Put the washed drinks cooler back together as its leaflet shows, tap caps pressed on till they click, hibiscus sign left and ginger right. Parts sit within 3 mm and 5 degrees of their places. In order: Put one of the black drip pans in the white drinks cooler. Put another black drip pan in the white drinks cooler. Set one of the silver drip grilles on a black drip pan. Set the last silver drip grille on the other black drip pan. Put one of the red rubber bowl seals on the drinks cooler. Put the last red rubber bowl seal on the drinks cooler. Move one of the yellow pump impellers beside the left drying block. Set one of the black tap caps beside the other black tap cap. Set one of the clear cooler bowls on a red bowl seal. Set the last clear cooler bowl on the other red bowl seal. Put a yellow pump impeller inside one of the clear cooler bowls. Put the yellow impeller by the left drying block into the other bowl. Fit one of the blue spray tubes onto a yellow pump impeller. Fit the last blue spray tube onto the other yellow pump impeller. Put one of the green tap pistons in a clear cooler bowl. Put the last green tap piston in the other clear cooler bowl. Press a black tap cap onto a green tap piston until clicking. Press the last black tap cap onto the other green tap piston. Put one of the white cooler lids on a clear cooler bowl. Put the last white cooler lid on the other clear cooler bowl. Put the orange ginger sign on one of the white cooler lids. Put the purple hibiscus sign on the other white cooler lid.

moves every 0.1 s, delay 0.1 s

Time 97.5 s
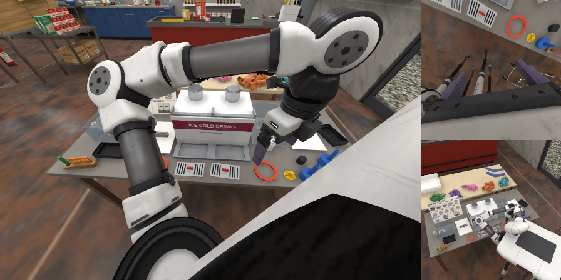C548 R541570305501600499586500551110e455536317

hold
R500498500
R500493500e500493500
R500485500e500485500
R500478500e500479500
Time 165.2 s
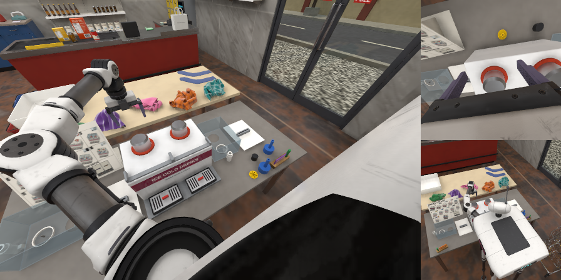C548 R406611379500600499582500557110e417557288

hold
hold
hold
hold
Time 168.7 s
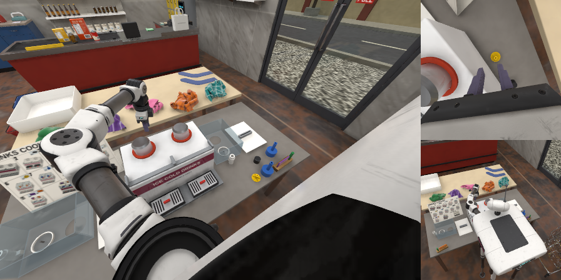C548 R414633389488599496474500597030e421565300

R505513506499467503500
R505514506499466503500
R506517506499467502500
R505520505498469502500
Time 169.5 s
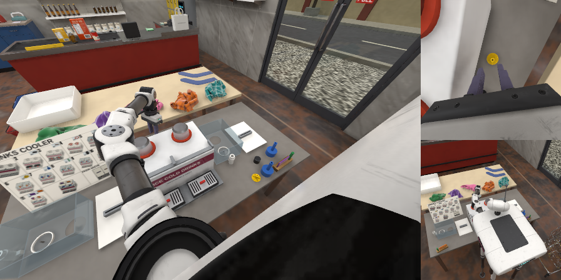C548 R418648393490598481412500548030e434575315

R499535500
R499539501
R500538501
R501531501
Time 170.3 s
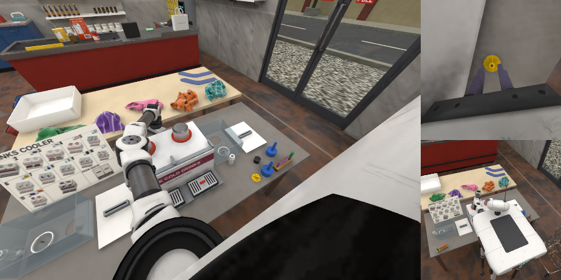C548 R418671393490598481412500548030e439589318

hold
R499506500
R499513500
R499518500
R499518500
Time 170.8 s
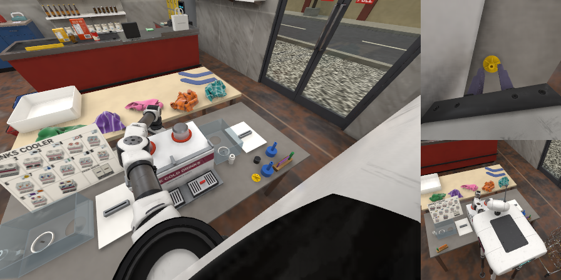C548 R418674393490598482412500548030e440590318

R500517500
R500514501
R500508500
hold
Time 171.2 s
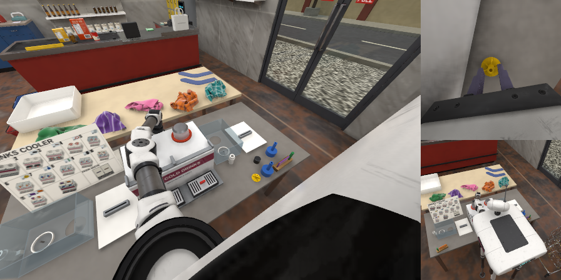C548 R418681393490598481412500548030e444595320

hold
hold
R500500500500500500470
hold
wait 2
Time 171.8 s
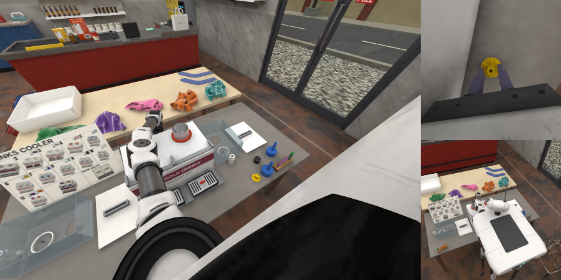C548 R418681393490598481412500548030e444595320

hold
hold
R500498500
R500488500
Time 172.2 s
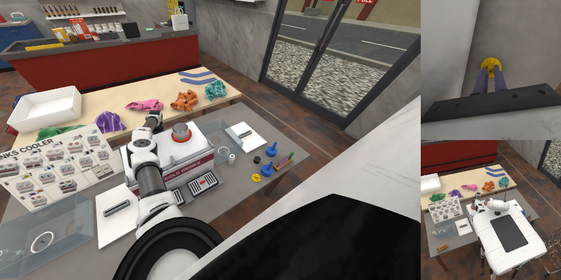C548 R418681393490598481412500548014e444595320

R500475500
R500458499
R500445497
R499436495
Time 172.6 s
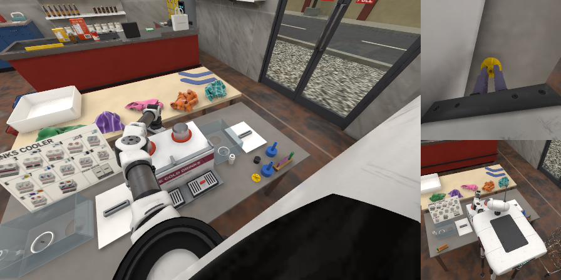C548 R418665393489598482413499548014e436585316

R499433493
R498432491
R497433489499499499500
R497434486
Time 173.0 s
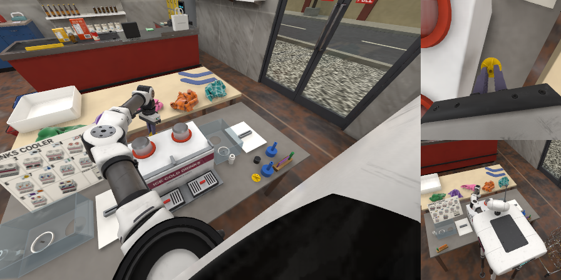C548 R417640390490598482413499548014e430572312

R496436483499499500500
R494442479
R493449476
R492457473
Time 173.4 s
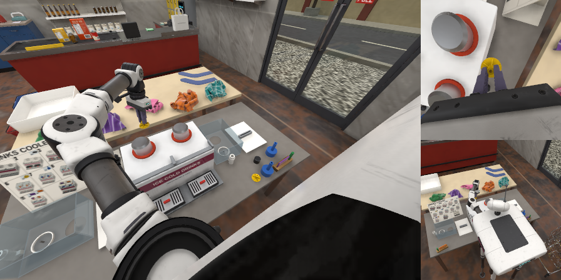C548 R415615383490598482412500548014e425557304

R492465470
R490474466500499500500
R489482463
R488491459499499499500
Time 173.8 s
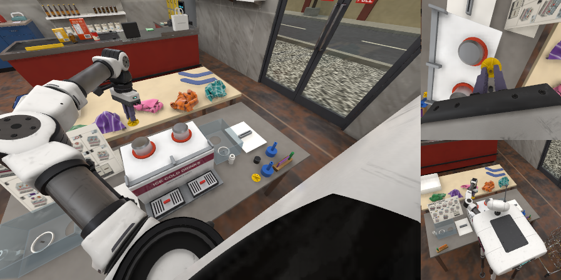C548 R411601370489598482412499547014e420547291

R487499455
R484507448
R482514442499499500500
R481519439
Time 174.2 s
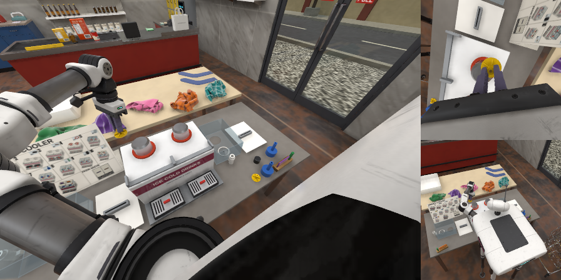C548 R405601349490598482411500546014e412544273

R482522438
R482524438500499499500
R482525438
R482527439
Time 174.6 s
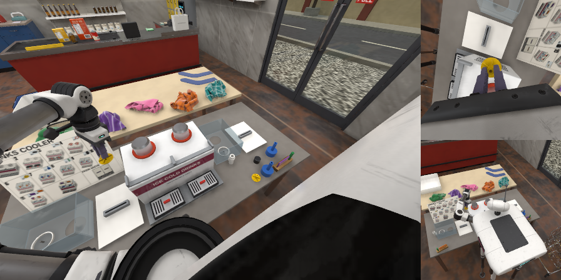C548 R397612321491598482411500545014e407545241

R482528440499499500500
R482530441
R482531441
R483533442
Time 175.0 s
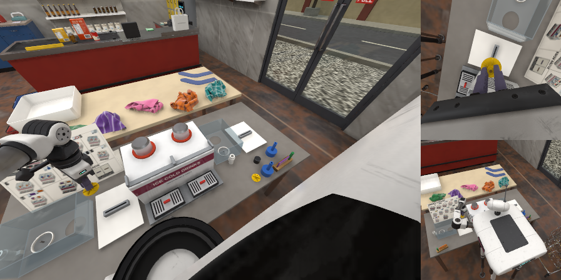C548 R390622299491598482410500544014e409549224

R484534443500499499500
R484535444
R483535444
R483535444
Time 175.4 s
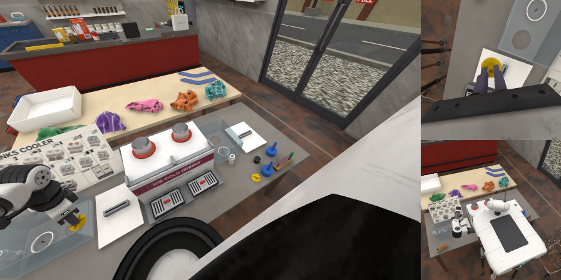C548 R384637275492598482410500544014e415555204

R483536444
R484539446499499501500
R486543451
R489548462
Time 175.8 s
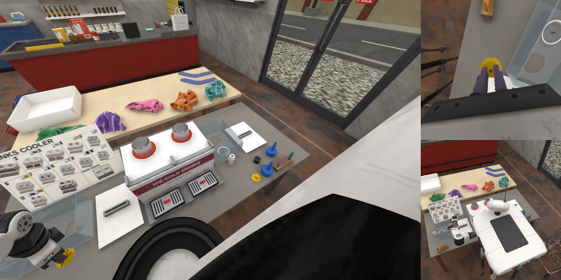C548 R376655250491598481410500543014e424563188

R492551474
R495544487
R498533495
R500517499
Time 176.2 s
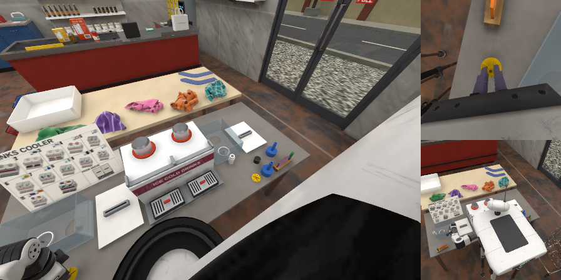C548 R374672242491598481410500543014e424572186

R500506500
hold
hold
R500505500
R500511499501500500500
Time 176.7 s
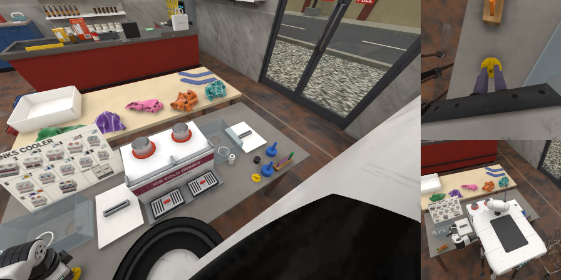C548 R374675242491598481410500543014e423574187

R500514500
R500512500
R500507500
hold
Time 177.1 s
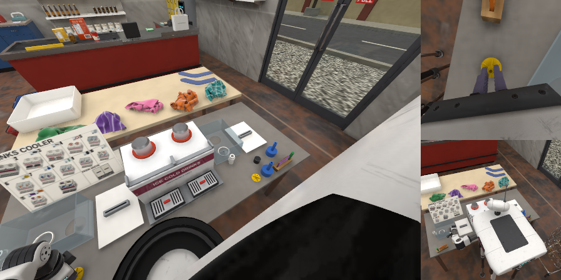C548 R374680242491598482410500543014e423577187

hold
R500503500500500500540
hold
hold
hold
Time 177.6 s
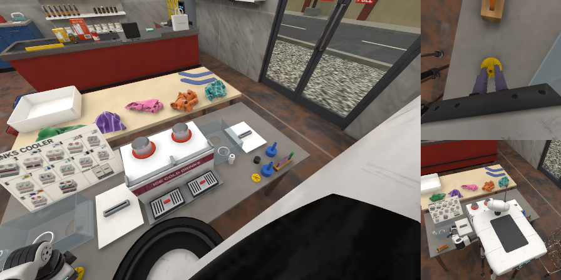C548 R374681242491598482410500543023e423577187

hold
R500499500
hold
hold
R500494500e501500499
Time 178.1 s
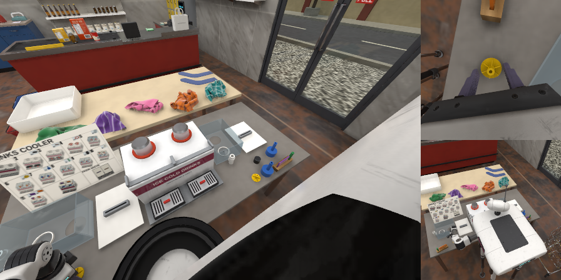C548 R374681242491598482410500543054e423578187

R500485500e503495496
R501477500
R501473502500499500500
R505471508
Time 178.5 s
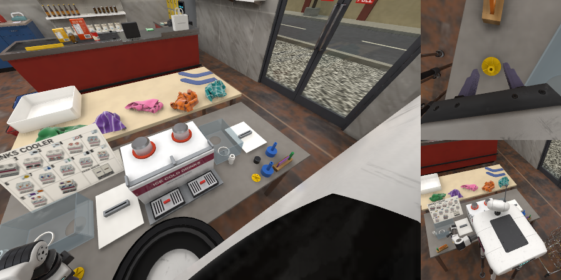C548 R374676242491598482410499543054e424575186

R510471516
R518472526500499499500
R524474536500498499500
R529476543
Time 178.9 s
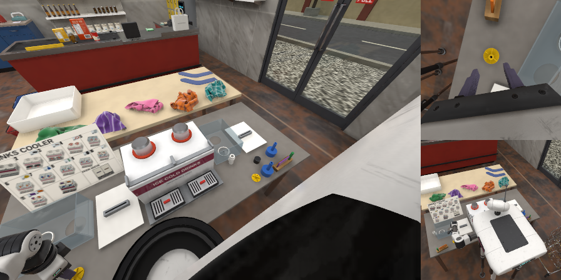C548 R378663249491598482409500542054e424568187

R530477546500498500500
R530479546500498500500
R528481542e484497526
R524484535500499500500
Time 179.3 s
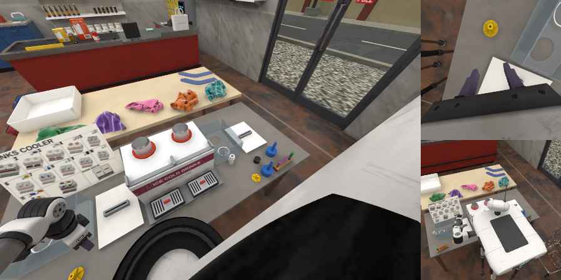C548 R390653267491598481408499539054e417563196

R518488527
R511492517
R504496508
R501499502
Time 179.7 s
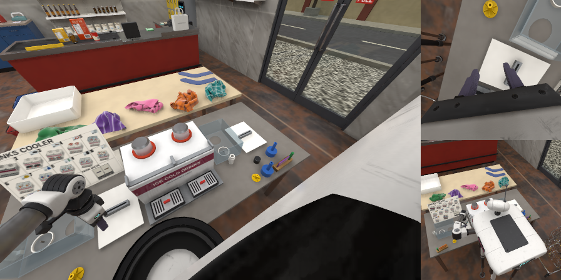C548 R398648279491598481408499538054e413562204

hold
hold
B504500500
B515500500
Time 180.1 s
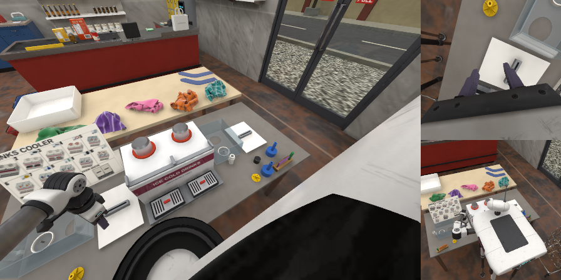C548 R398648280492598481408499538054e413562205

B532500500
B546500500
B553500500
B552500500
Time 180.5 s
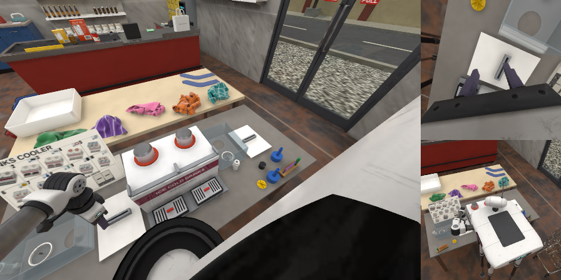C548 R398648279492598481408499538054e414562202

B543500500
B528500500
B511500500
hold
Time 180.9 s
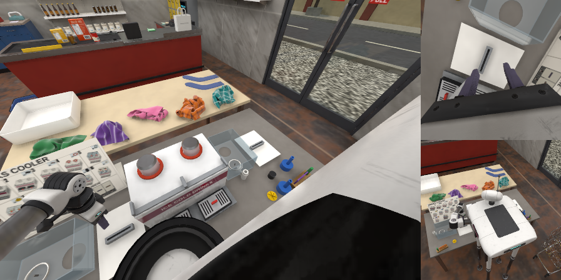C548 R398648279492598481408500538054e414562203

hold
hold
hold
hold
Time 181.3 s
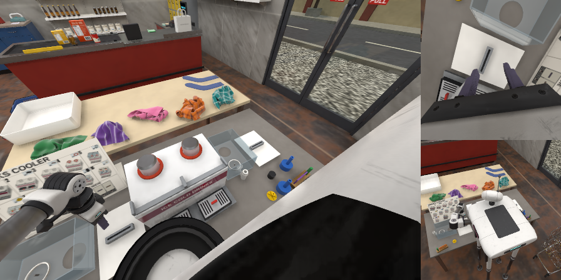C548 R398648279492598481408500538054e413562205

hold
R501488500
R501475502
R503459506
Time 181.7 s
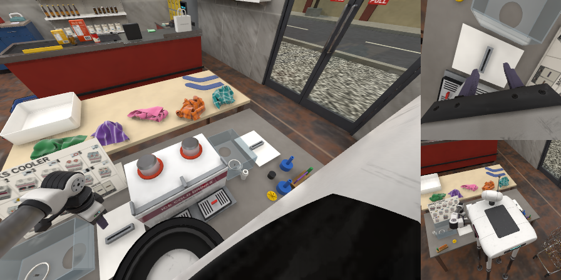C548 R398643280492598481408499538054e414559204

R507451511500499500500
R513451519
R518457527500499500500
R524467537499499500500
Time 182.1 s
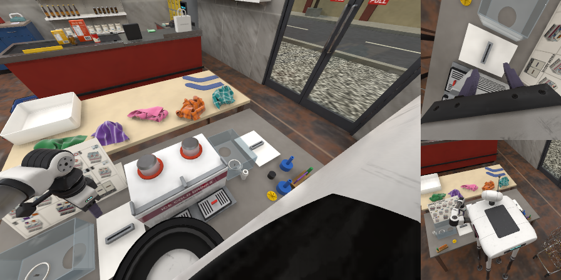C548 R402625285492598482407499538054e415551207

R528476544499498500500
R532481550500498500500
R535483554
R536484555500499500500
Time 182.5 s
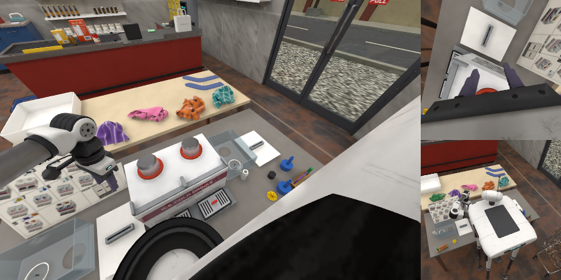C548 R414615304492598481406499535054e410545224

R536486556500498500500
R536489556501498500500
R537492556501498500500
R537496556
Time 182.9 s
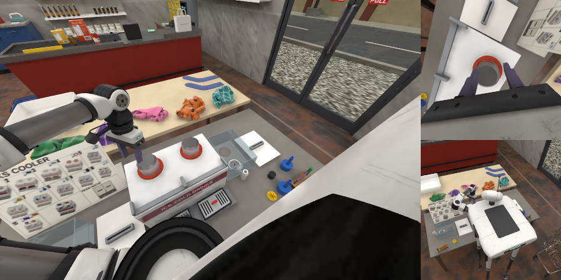C548 R429609328492598480406499533054e409541250

R537498557501498499500
R536502557
R536504557501498500500
R536509556
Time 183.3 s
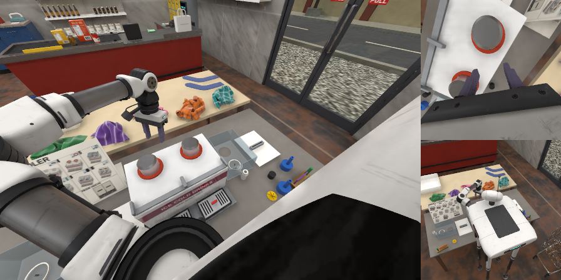C548 R444609351494598480405500531054e414542276

R535512554501498500500
R531518548
R526523542501499500500
R522531536501499500500
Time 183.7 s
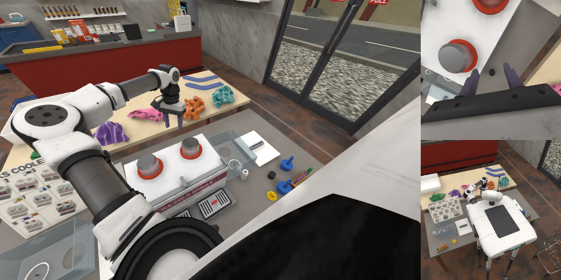C548 R459615373494598479404500528054e425548300

R519538532
R516546528501499500500
R513552524501499500500
R510558519501499500500
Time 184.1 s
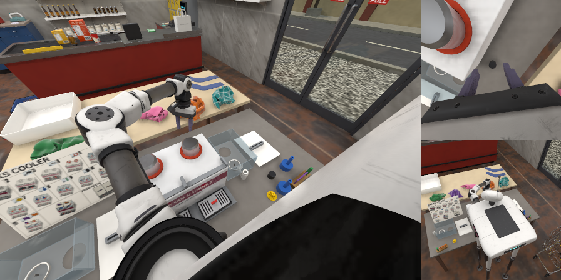C548 R467632386494598479404500527054e435558314

R507563515501499500500
R504564510501499500500
R502560506501499500500
R500548503
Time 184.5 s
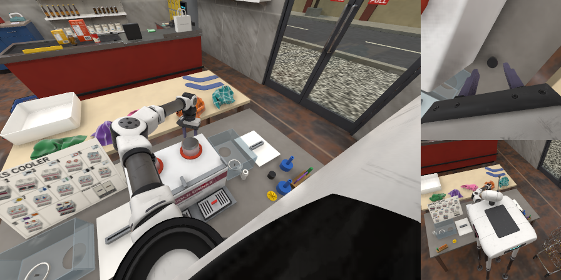C548 R470657391495598479403500525054e442573321

R500535502
R499519501
hold
hold
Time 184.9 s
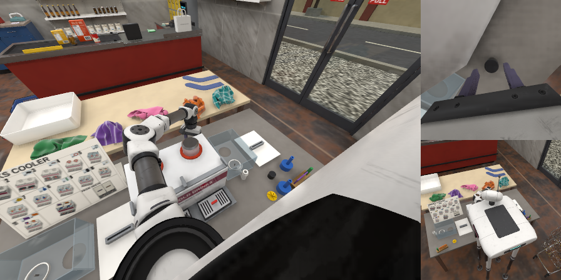C548 R470670392495598480403500525054e445582323

hold
R500508500
R500516500501499500500
R501521500
